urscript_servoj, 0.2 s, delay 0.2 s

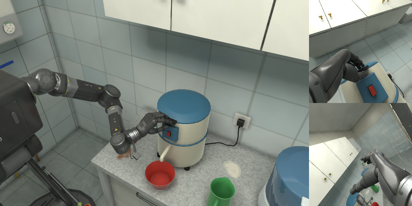R joints 113 54 -28 128 -96 74 -54, 270 -108 1471, 24 97 -10, 95 -21 22, 96, tips 15 -12 123, 21 106 124, 4 106 125, -13 107 122, -28 104 102. L joints 34 50 -53 105 -51 -105 90, 500 448 971, 47 80 -37, -18 -32 -93, 14, tips 15 -31 124, 21 -60 127, 4 -60 127, -13 -58 122, -28 -52 109. Torso joints 282. Camera 874 -232 1711, -42 66 -62, 85 53 -2
servoj([1.9661, 0.9441, -0.4913, 2.2312, -1.6767, 1.2946, -0.9379]) # right
rq_move(0) # right
set_thumb([0.015, -0.012, 0.123]) # right
set_index([0.021, 0.106, 0.124]) # right
set_middle([0.004, 0.106, 0.125]) # right
set_ring([-0.013, 0.107, 0.122]) # right
set_little([-0.028, 0.104, 0.102]) # right
servoj([0.5963, 0.8767, -0.9306, 1.8376, -0.8834, -1.8261, 1.5690]) # left
rq_move(219) # left
set_thumb([0.015, -0.031, 0.124]) # left
set_index([0.021, -0.060, 0.127]) # left
set_middle([0.004, -0.060, 0.127]) # left
set_ring([-0.013, -0.058, 0.122]) # left
set_little([-0.028, -0.052, 0.109]) # left
set_torso([0.282])

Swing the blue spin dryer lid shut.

servoj([1.9672, 0.9428, -0.4918, 2.2302, -1.6769, 1.2949, -0.9381]) # right
servoj([0.5623, 0.7263, -0.7879, 1.9610, -1.0221, -1.8350, 1.2957]) # left
rq_move(135) # left
set_thumb([0.015, -0.013, 0.124]) # left
set_index([0.021, -0.077, 0.125]) # left
set_middle([0.004, -0.078, 0.125]) # left
set_ring([-0.013, -0.077, 0.121]) # left
set_little([-0.029, -0.076, 0.110]) # left
